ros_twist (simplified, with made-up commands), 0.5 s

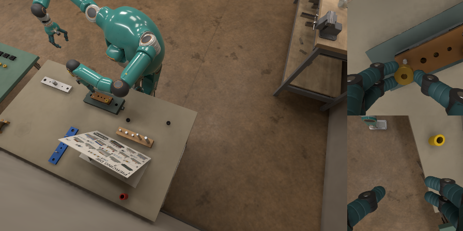R 295 -372 1068, 1 0 -100, 100 0 1, 53, tips 0 -36 145, 12 34 146, -12 34 146. L 415 3 974, 1 -1 -100, 25 97 -1, 18, tips 0 19 145, 12 -17 146, -12 -17 146. Base. Camera 579 846 1983, -31 -26 -92, -61 80 -2

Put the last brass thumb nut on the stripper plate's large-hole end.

right_twist: {linear: {x: 0.000, y: 0.000, z: 0.000}, angular: {x: 0.00, y: 0.00, z: 0.00}}
right_gripper: {position: 0.053}
right_thumb: {thumb_x: 0.000, thumb_y: 0.000, thumb_z: 0.000}
right_index: {index_x: 0.000, index_y: 0.000, index_z: 0.000}
right_middle: {middle_x: 0.000, middle_y: 0.000, middle_z: 0.000}
left_twist: {linear: {x: -0.002, y: 0.001, z: -0.050}, angular: {x: 0.02, y: 0.03, z: 0.00}}
left_gripper: {position: 0.004}
left_thumb: {thumb_x: 0.000, thumb_y: 0.000, thumb_z: 0.000}
left_index: {index_x: 0.000, index_y: 0.000, index_z: 0.000}
left_middle: {middle_x: 0.000, middle_y: 0.000, middle_z: 0.000}
cmd_vel: {linear: {x: 0.001, y: 0.000}, angular: {z: 0.000}}
